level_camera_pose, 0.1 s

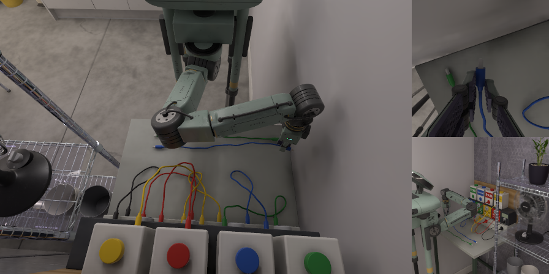R 261 698 317, 7 100 -3, -38 0 -93, 12. Base. Camera 802, -2 89 45, 100 2 0
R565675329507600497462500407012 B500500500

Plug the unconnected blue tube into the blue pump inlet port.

R564668325506600496448500414000
